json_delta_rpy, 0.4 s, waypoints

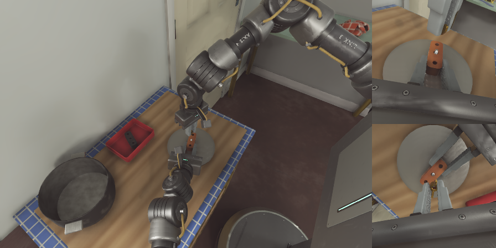R 554 -44 109, 0 0 -100, 27 96 0, 13. L 538 -18 48, 33 -88 -34, -94 -35 0, 26. Base. Camera 339 349 706, 32 -54 -78, -85 -53 2

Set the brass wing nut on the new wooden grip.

{"right": {"position": {"x": -1.5, "y": 0.2, "z": -5.1}, "grip": 0.00}, "left": {"position": {"x": -0.6, "y": -0.8, "z": -1.7}, "rotation": {"roll": 0.2, "pitch": 0.1, "yaw": 0.0}, "grip": 0.00}, "base": {"forward": 0.1, "left": 0.0, "turn_left": 0.0}}
